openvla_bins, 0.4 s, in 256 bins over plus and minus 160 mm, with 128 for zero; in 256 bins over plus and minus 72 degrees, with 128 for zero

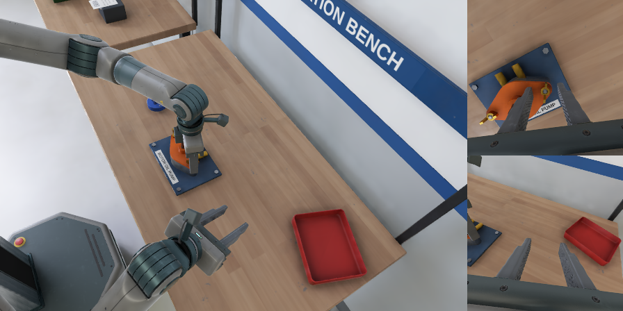R -3 152 775, 50 -16 85, 75 58 -33, 55. L -126 20 998, -8 57 82, 22 81 -54, 49. Camera 910, 8 -57 -82

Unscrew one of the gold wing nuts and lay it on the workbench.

128 128 128 128 128 128 110 118 148 105 128 128 128 97
